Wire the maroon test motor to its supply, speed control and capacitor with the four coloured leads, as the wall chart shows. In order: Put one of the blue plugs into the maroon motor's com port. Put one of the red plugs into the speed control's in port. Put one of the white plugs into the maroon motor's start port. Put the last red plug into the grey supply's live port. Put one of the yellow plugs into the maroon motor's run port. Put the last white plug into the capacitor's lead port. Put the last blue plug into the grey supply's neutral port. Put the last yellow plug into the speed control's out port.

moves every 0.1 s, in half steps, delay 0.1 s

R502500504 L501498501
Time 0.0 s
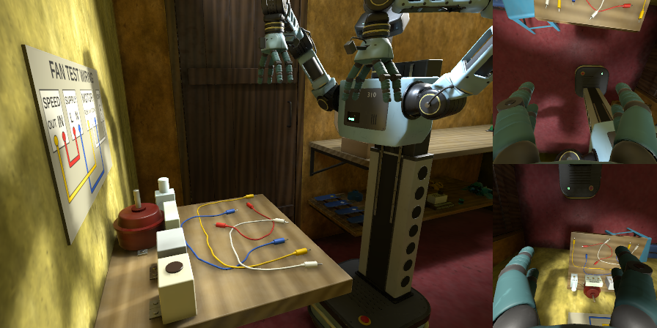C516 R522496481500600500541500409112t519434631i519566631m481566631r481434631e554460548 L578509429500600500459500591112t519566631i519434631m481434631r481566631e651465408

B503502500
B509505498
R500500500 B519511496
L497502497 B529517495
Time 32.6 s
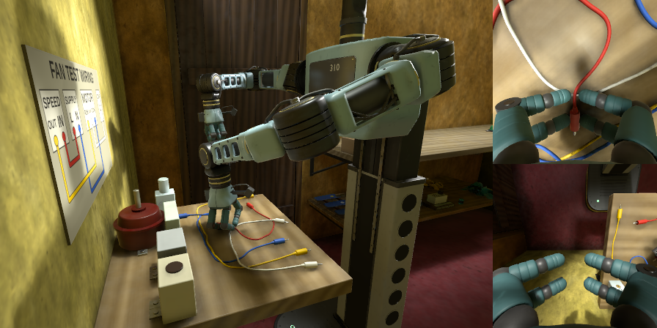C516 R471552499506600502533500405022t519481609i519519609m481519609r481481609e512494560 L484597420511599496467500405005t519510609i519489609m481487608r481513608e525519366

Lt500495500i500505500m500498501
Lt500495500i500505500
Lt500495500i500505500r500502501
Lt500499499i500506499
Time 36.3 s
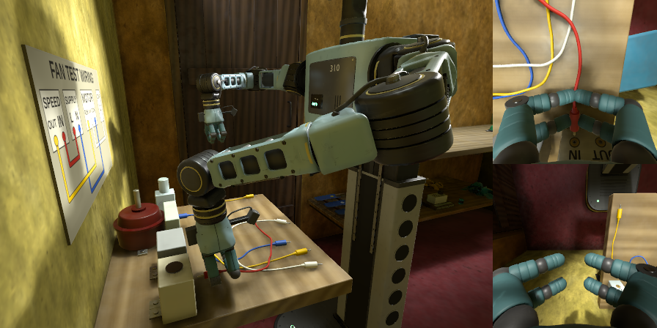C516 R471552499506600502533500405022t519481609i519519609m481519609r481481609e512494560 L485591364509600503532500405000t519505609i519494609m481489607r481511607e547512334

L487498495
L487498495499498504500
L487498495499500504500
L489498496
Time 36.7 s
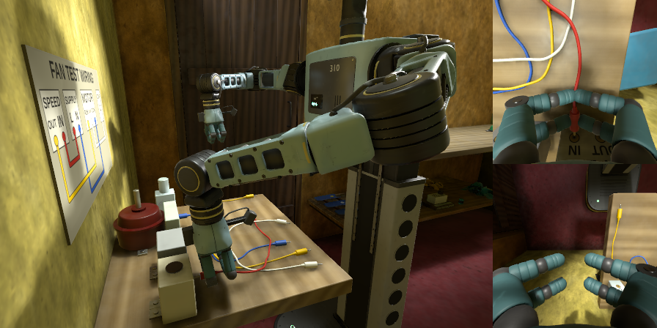C516 R471552499506600502533500405022t519481609i519519609m481519609r481481609e512494560 L483591363507600502533500406000t519505609i519494609m481489607r481511607e546512335

L493498495
hold
hold
hold
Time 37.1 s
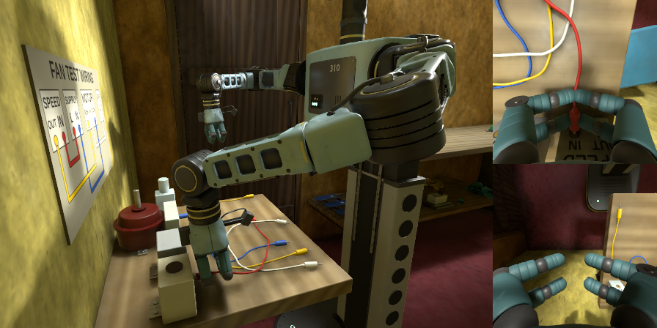C516 R471552499506600502533500405022t519481609i519519609m481519609r481481609e512494560 L482591363506600502533500405000t519505609i519494609m481489607r481511607e546512335

L497500497
L495500496
L492500497
L491498497
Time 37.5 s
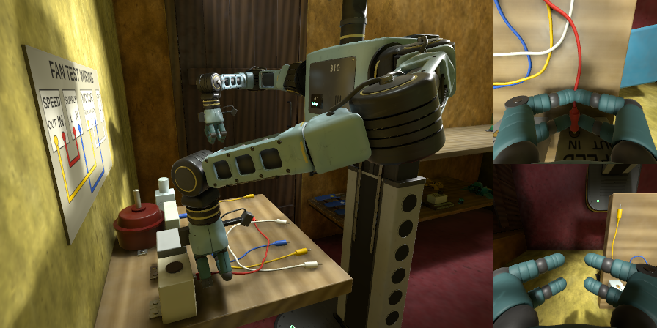C516 R471552499506600502533500405022t519481609i519519609m481519609r481481609e512494560 L481591363506600502532500405000t519505609i519494609m481489607r481511607e545512336

L491498497
L489498494
L487498493
L486498493
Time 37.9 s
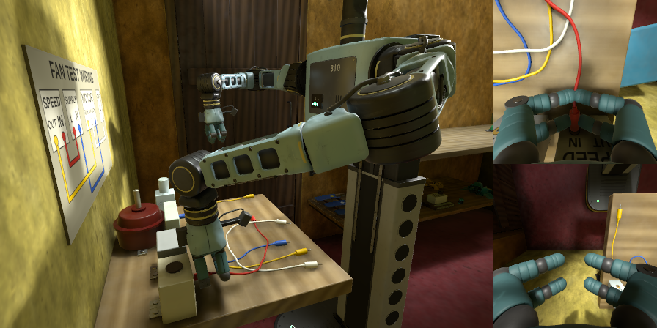C516 R471552499506600502533500405022t519481609i519519609m481519609r481481609e512494560 L480591363506600502532500405000t519505609i519494609m481489607r481511607e545512336

L484498492
L486500493
L489500494
hold
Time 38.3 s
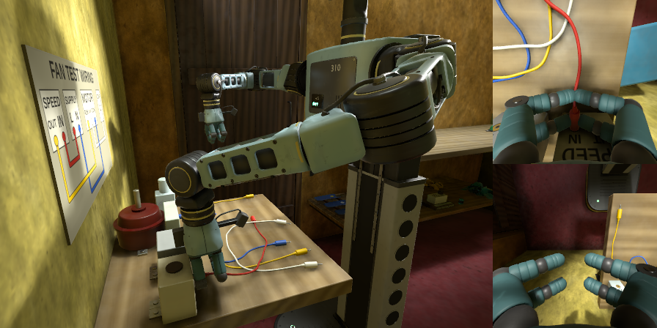C516 R471552499506600502533500405022t519481609i519519609m481519609r481481609e512494559 L479591362506600502532500405000t519505609i519494609m481489607r481511607e544513337

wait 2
L492498497
L496498499
L501498498
L504498499
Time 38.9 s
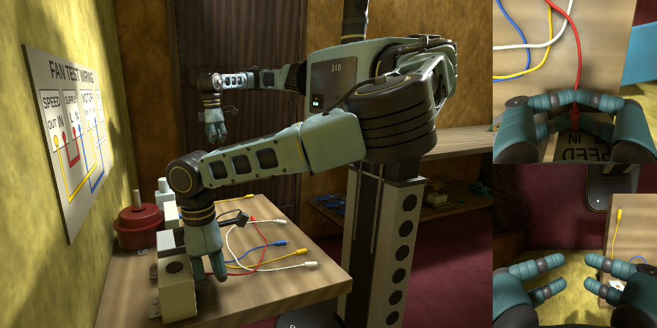C516 R471552499506600502533500405022t519481609i519519609m481519609r481481609e512494559 L479591362506600502533500405000t519505609i519494609m481489607r481511607e544512337

hold
hold
hold
L502500501m500516487
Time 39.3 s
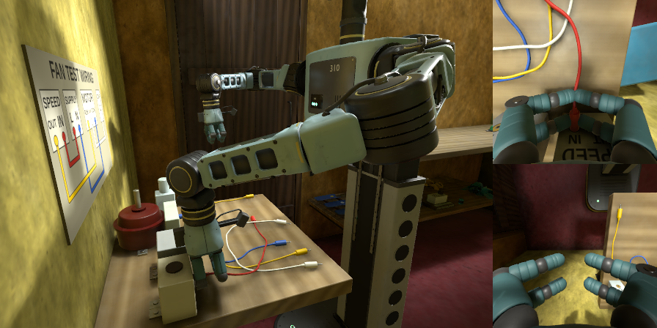C516 R471552499506600502533500405022t519481609i519519609m481519609r481481609e512494560 L479591362506600502532500405000t519505609i519494609m481489607r481511607e545512336

Lt500493492i500512488m500511491r500489491
Lt500504497i500498496m500501498r500499498
Lt500513500i500488500m500493502r500507502
Li500486501m500492502r500508502
Lt500509502m500492502r500508502
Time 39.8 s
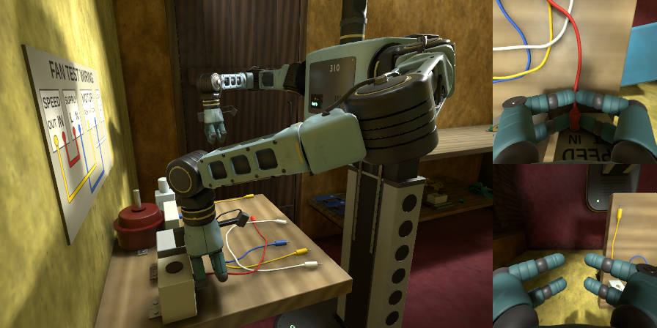C516 R471552499506600502533500405022t519481609i519519609m481519609r481481609e512494560 L479591362506600502533500405003t519510607i519492607m481487607r481513607e544512336

Li500495501m500496501r500504501
Lm500499500r500501500
L503498499
hold
L503496499
L504486499
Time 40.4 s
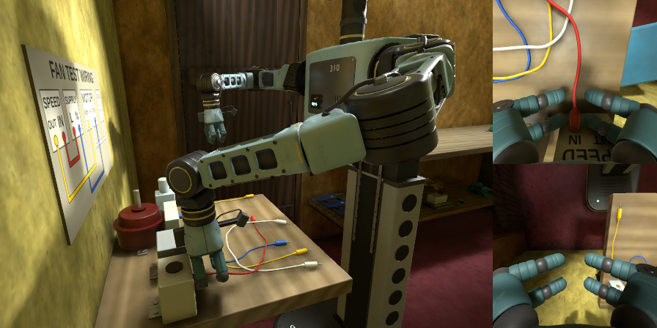C516 R471552499506600502533500405022t519481609i519519609m481519609r481481609e513494560 L479591362506600502533500405022t519519609i519481609m481480609r481519609e545512336

L509470503
L525448509500504500500
L539434516500514500500
L550442526501544498500
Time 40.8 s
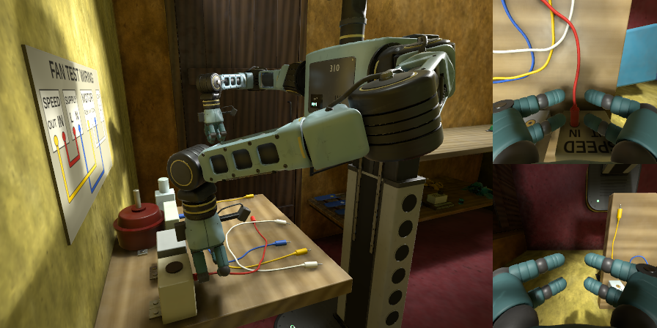C516 R471552499506600502533500405022t519481609i519519609m481519609r481481609e513494560 L480587363506600502532500405022t519519609i519481609m481480609r481519609e546511335

L553462536501576498500e516476484
L549482541501604496500e507482492
L544494543501616496500
L538500543499618497500
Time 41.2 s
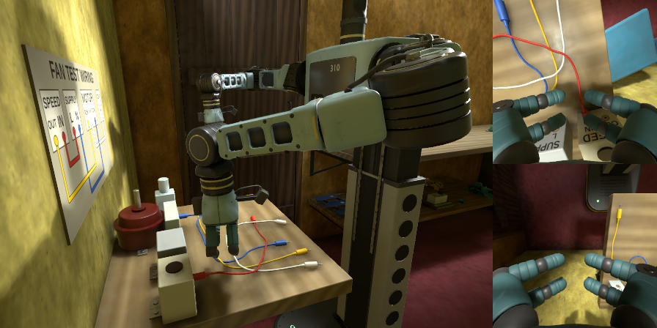C516 R471552499506600502533500405022t519481609i519519609m481519609r481481609e512494560 L489579369507600499488499401022t519519609i519481609m481480609r481519609e550506331

L535500544499618497500
L533500545499618497500
L530500549501620498500
L526502552501620498500e484492509
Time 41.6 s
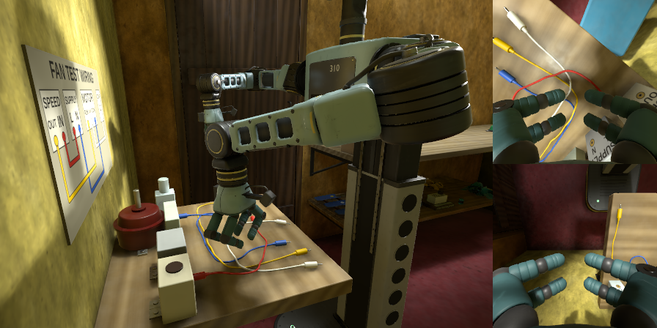C516 R471552499506600502533500405022t519481609i519519609m481519609r481481609e512494560 L495580376505600493427499431022t519519609i519481609m481480609r481519609e549505332

L524502553501618498500
L523502555498618499500
L524500559498618499500
L524500564498618499500
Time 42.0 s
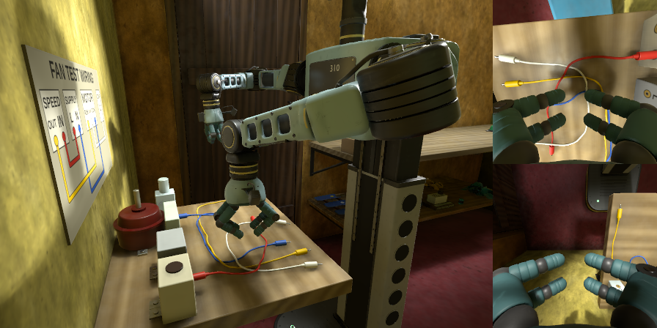C516 R471552499506600502533500405022t519481609i519519609m481519609r481481609e512494560 L499580385500600491400500494022t519519609i519481609m481480609r481519609e545504334

L525502568500618500500
L524502570500618500500e471490522
L525502573500620500500
L529500574500620500500
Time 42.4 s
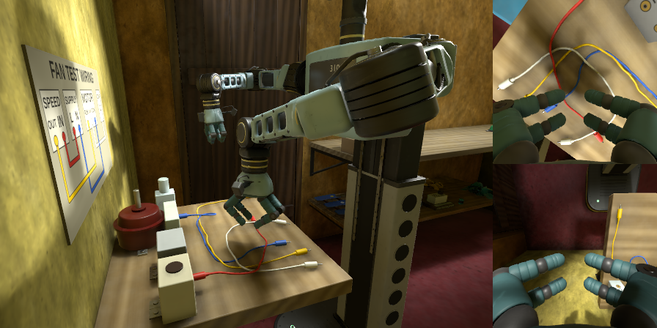C516 R471552499506600502533500405022t519481609i519519609m481519609r481481609e512494560 L502580395495600492415500552022t519519609i519481609m481480609r481519609e542504336

L532502577500618500500
L539508583500616500500
L544516587500612500500
L549532585500592500500
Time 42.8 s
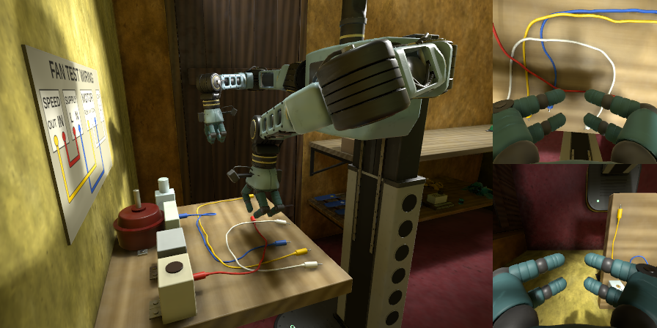C516 R471552499506600502533500405022t519481609i519519609m481519609r481481609e512494560 L508581410490599497476501597022t519519609i519481609m481480609r481519609e534503344

L545544577502564501500e462522554
L539546558502536501500
L527538539
L516522520
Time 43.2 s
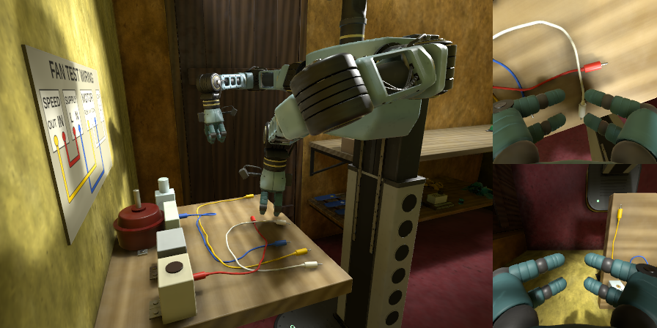C516 R471552499506600502533500405022t519481609i519519609m481519609r481481609e512494560 L514587422489599500512501599022t519519609i519481609m481480609r481519609e529506351

hold
hold
L503500499
hold
hold
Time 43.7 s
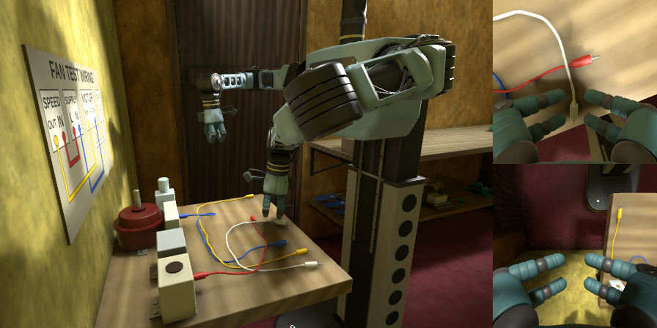C516 R471552499506600502533500405022t519481609i519519609m481519609r481481609e512494560 L516590425489599501514500599022t519519609i519481609m481480609r481519609e528508353

L504506495500500506500
L506514494502500511500
L506522494502502511500
L505524498501502509500
L505524498
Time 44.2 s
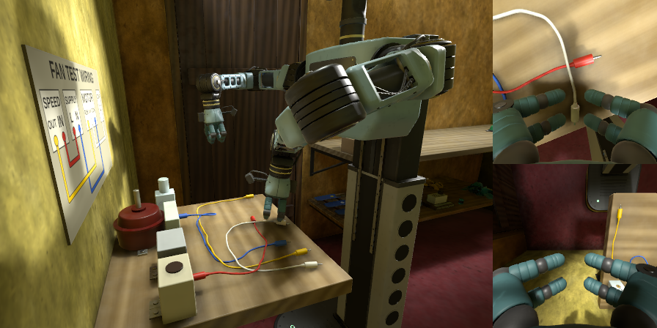C516 R471552499506600502533500405022t519481609i519519609m481519609r481481609e512494560 L516593424485599502514500599022t519519609i519481609m481480609r481519609e529510352

L503520499501500503500
L503514499
hold
hold
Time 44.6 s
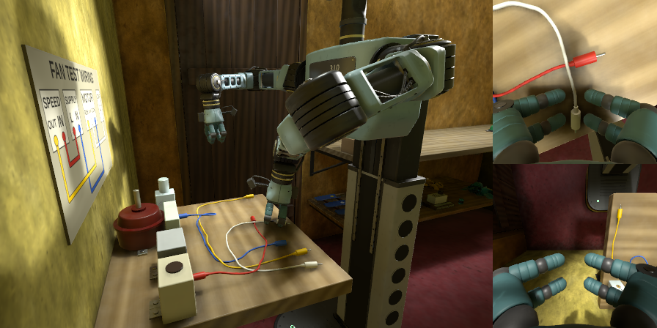C516 R471552499506600502533500405022t519481609i519519609m481519609r481481609e512494560 L516596424483599502515500599022t519519609i519481609m481480609r481519609e529511353

hold
L503502499
L504506499
hold
hold
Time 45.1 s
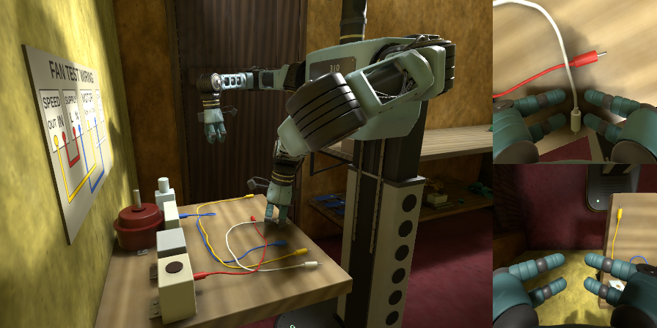C516 R471552499506600502533500405022t519481609i519519609m481519609r481481609e512494560 L516597424483599503515500599022t519519609i519481609m481481609r481519609e529512353

hold
Lt500495500i500505500m500504501r500496501
hold
Lt500495500i500505500m500504501r500496501
Lt500495500i500505500m500504501r500496501
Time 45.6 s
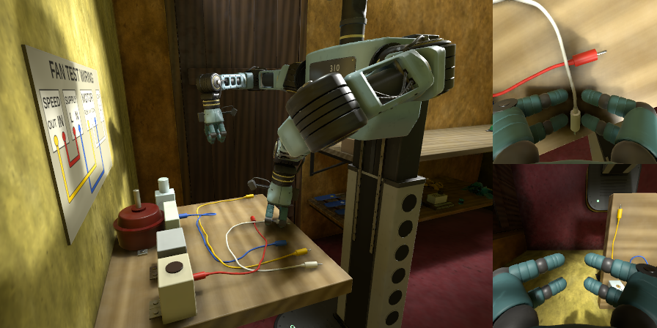C516 R471552499506600502533500405022t519481609i519519609m481519609r481481609e512494560 L517597424483599503515500599014t519515609i519485609m481484609r481516609e529512353

Lt500495500i500505500m500504501r500496501
Lt500495500i500505500m500504501r500496501
Lt500495500i500505500m500499500r500501500
Lt500495500i500505500m500499500r500501500
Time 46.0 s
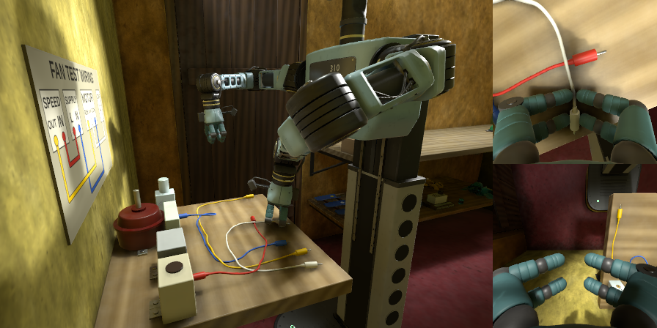C516 R471552499506600502533500405022t519481609i519519609m481519609r481481609e512494560 L517597424483599503515500599001t519508609i519491609m481487609r481513609e529512353

Lt500495500i500505500
Lt500494499i500506499
Lt500498498i500502498
Lt500494494i500510492m500508496r500492496
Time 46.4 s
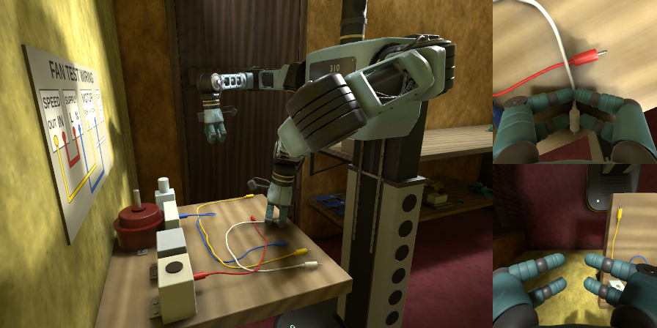C516 R471552499506600502533500405022t519481609i519519609m481519609r481481609e512494560 L517597424483599503515500599000t519506611i519492611m481486608r481513608e529512353

Lt500489490i500517485m500515490r500485490
Lt500486487i500520480m500519484r500481484
Lm500518485r500483485
Li500519481
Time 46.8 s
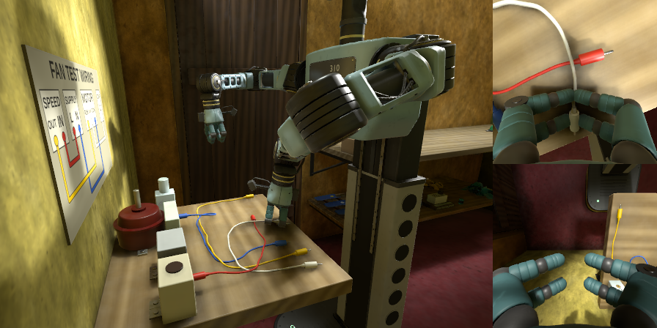C516 R471552499506600502533500405022t519481609i519519609m481519609r481481609e512494560 L517597424483599503515500599000t519505609i519494609m481488608r481511608e529512353

hold
L501494498500496500500
L497482497500490500500
L489462494500478500500
L482444491500466500500
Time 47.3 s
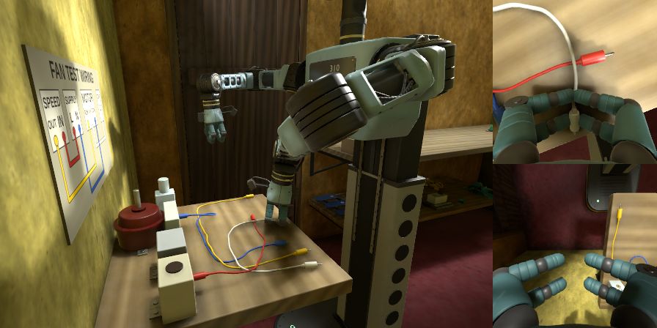C516 R471552499506600502533500405022t519481609i519519609m481519609r481481609e512494560 L516595424483599502510500600000t519505609i519494609m481488608r481511608e529511352

L475434487501448498500
L465436484499428497500
L460448480499412496500
L458468481501402498500
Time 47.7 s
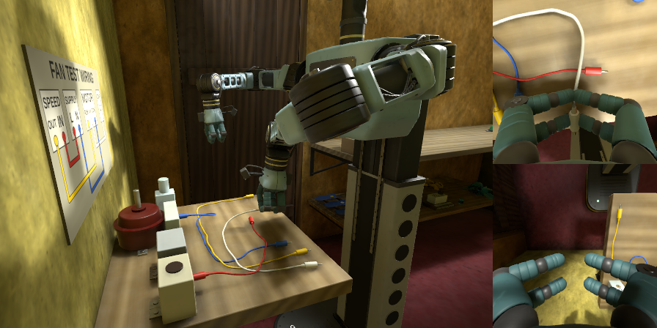C516 R471552499506600502533500405022t519481609i519519609m481519609r481481609e512494560 L510584421485599496473500596000t519505609i519494609m481488608r481511608e530508351

L460484480501398498500
L462496482503396499500e495514513
L465502484503396499500
L467504486503394499500
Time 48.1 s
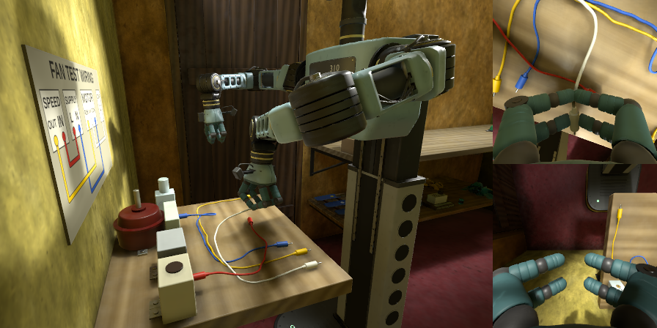C516 R471552499506600502533500405022t519481609i519519609m481519609r481481609e512494560 L503582418492599490423500564000t519505609i519494609m481488608r481511608e529511352

L468504489503394499500
L469504491504394499500
L468504493504396501500
L470506496504396501500
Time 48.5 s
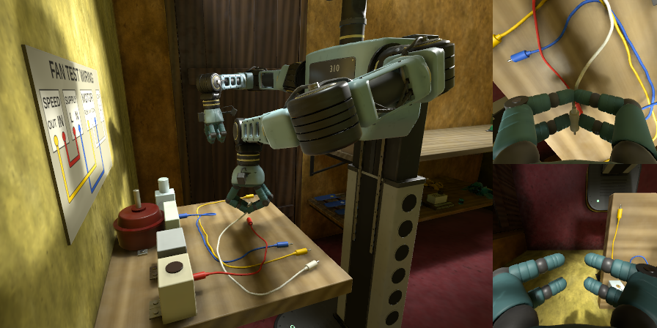C516 R471552499506600502533500405022t519481609i519519609m481519609r481481609e512494560 L498583417500599489400500507000t519505609i519494609m481488608r481511608e529515354

L469506498504396501500
L470504502503396503500
L467504503503396503500
L466504507502396505500
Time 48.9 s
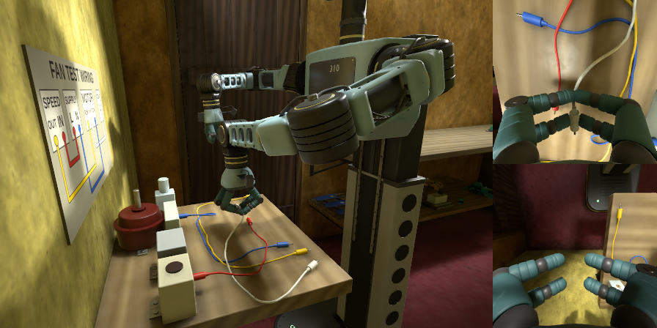C516 R471552499506600502533500405022t519481609i519519609m481519609r481481609e512494560 L492584417505600492414500448000t519505609i519494609m481488608r481511608e529518357

L463504508502394505500
L463504510502394505500
L460504511502396505500
L458506511502396505500
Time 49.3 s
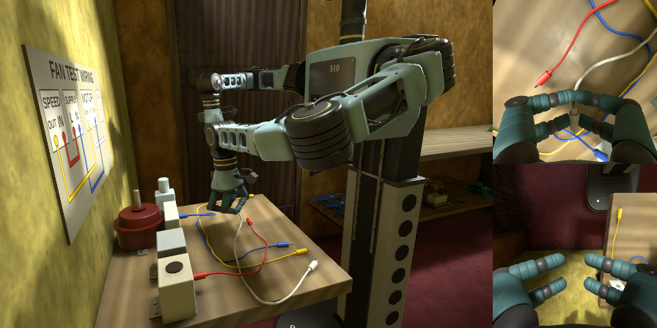C516 R471552499506600502533500405022t519481609i519519609m481519609r481481609e512494560 L485585419506600497460500408000t519505609i519494609m481488608r481511608e529522360

L448508509501398504500
L439516506501404504500
L432522500501420504500
L435526492499442504500
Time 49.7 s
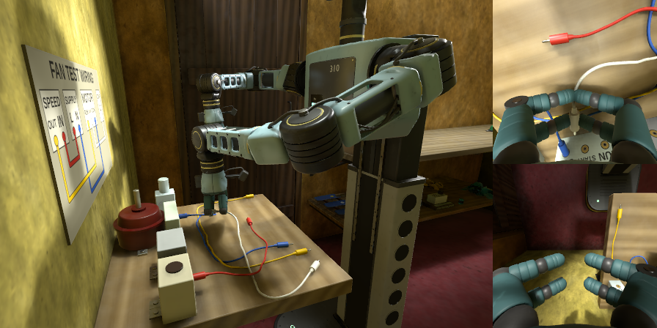C516 R471552499506600502533500405022t519481609i519519609m481519609r481481609e512494560 L477587420506600500510500400000t519505609i519494609m481488608r481511608e528523364

L443526488499466504500
L456522487
L470516489
L486508493
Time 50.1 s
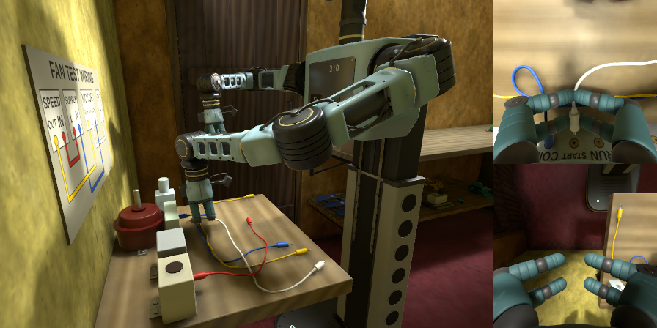C516 R470552499506600502533500405022t519481609i519519609m481519609r481481609e512494560 L467592418505600501530499405000t519505609i519494609m481488608r481511608e525524373

hold
hold
hold
hold
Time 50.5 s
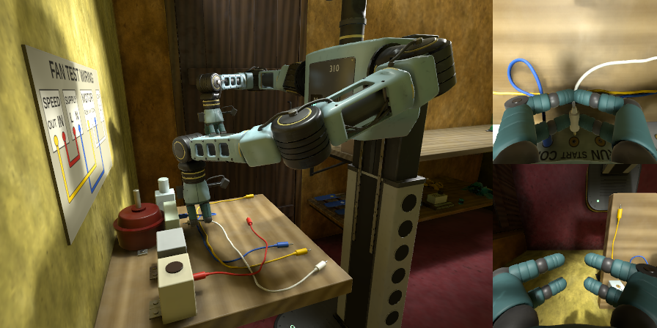C516 R471552499506600502533500405022t519481609i519519609m481519609r481481609e512494560 L466592418504600501530499405000t519505609i519494609m481488608r481511608e525524373

L499496497499500502500
L494494498
L491494497501500504500
L491494497
L489496494
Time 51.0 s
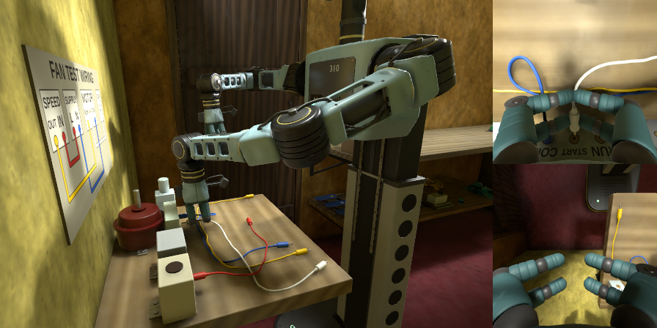C516 R471552499506600502533500405022t519481609i519519609m481519609r481481609e512494560 L465592418503600500530500405000t519505609i519494609m481488608r481511608e525524373

L491496495
hold
L498498499
Lt500489490i500517484m500516487r500485487
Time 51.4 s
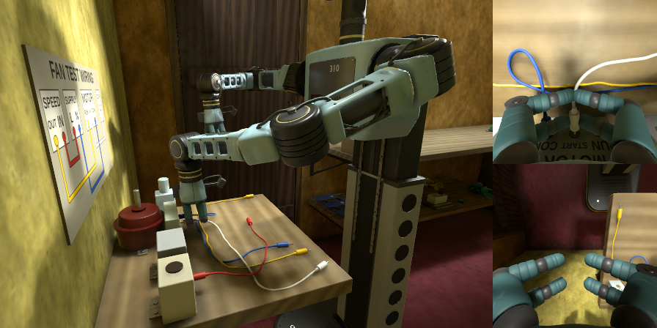C516 R471552499506600502533500405022t519481609i519519609m481519609r481481609e512494560 L463591417502600501530500405000t519505609i519494609m481488608r481511608e524523374

Lt500491492i500514488m500512491r500488491
Lt500493495i500511492m500509494r500491494
Lt500492493i500512489m500511492r500490492
L501498498t500490492i500515487m500514490r500487490
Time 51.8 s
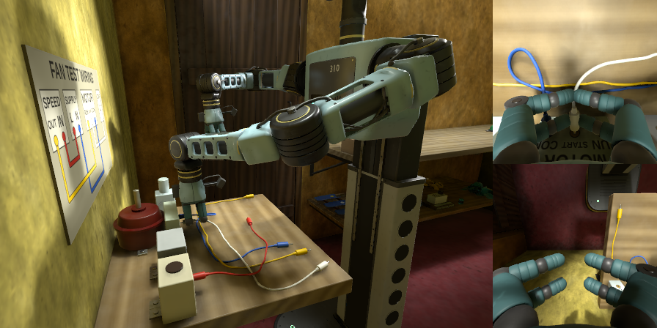C516 R471552499506600502533500405022t519481609i519519609m481519609r481481609e512494560 L463591417502600501530500405000t519505609i519493610m481488608r481511608e524523374

L499498497t500489490i500517484m500516487r500485487
L495498496t500488489i500518483m500517486r500483486
L493498495i500519482m500518485r500483485
L491498495
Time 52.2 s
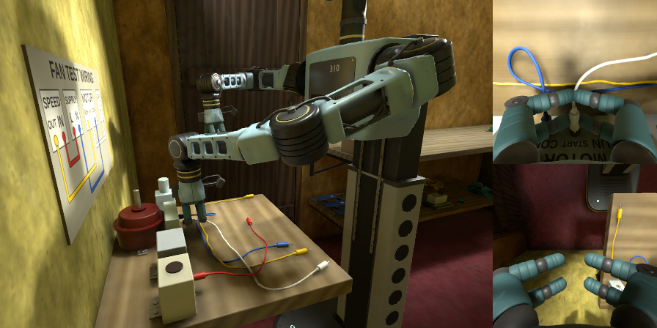C516 R471552499506600502533500405022t519481609i519519609m481519609r481481609e512494560 L462591417502600501530500405000t519505609i519494609m481489608r481511608e524523375

L491500495
L489500494m500517485
L489498494
L488498492
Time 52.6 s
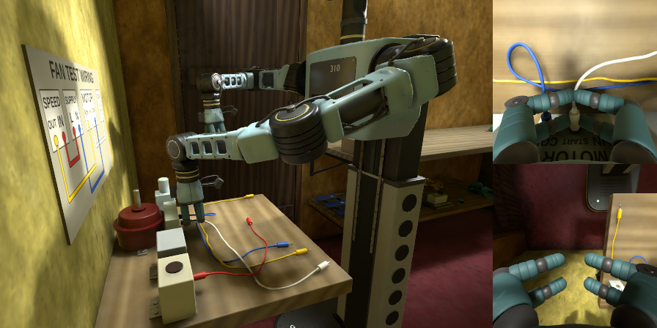C516 R471552499506600502533500405022t519481609i519519609m481519609r481481609e512494560 L461591417502600501530500405000t519505609i519494609m481489608r481511608e524523376

L488498492
L488500492
hold
L493498495
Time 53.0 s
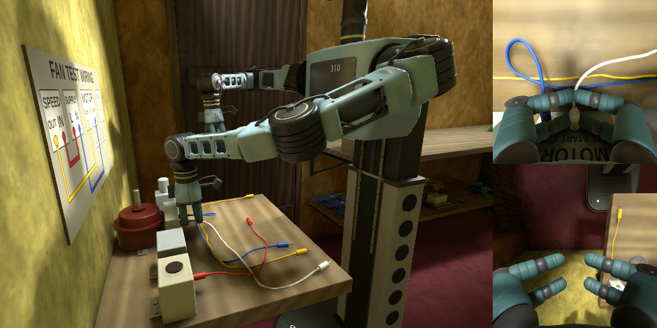C516 R471552499506600502533500405022t519481609i519519609m481519609r481481609e512494559 L460591417502600501530500404000t519505609i519494609m481489608r481511608e523522377

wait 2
L499498497
L504498499
hold
L505498498
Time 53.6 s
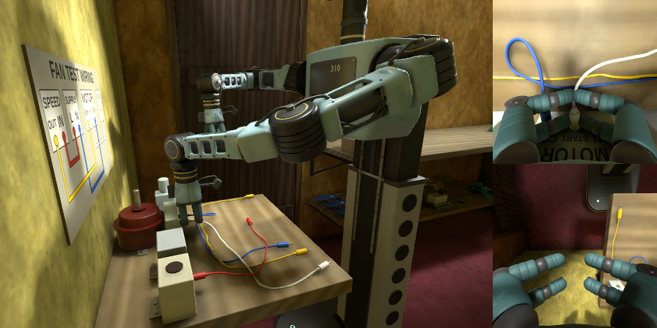C516 R471552499506600502533500405022t519481609i519519609m481519609r481481609e512494559 L460591417501600501530500405000t519505609i519494609m481489608r481511608e523522376

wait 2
Lt500488490i500517484m500516487r500484487
Lt500491493i500514489m500512491r500488491
Lt500494495i500510492m500508494r500492494
Lt500493495m500509494
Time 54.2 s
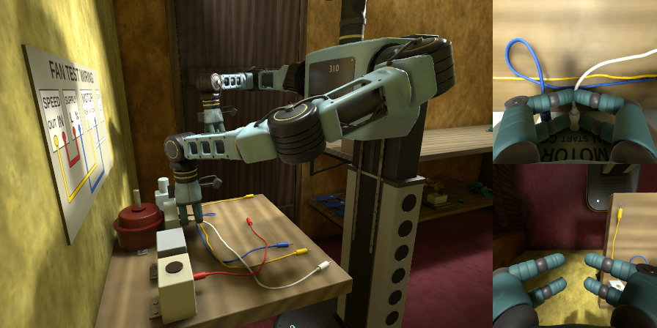C516 R470552499506600502533500405022t519481609i519519609m481519609r481481609e512494560 L460591416502600501530500405000t519505609i519494610m481488609r481511608e523522376

Lt500498497i500505495m500506496r500495496
Lt500507499i500495498m500499499r500502499
Lt500513500i500488500m500494501r500507501
Lt500512500i500487500m500493500r500508500
Lt500508501i500491501m500493501r500506501
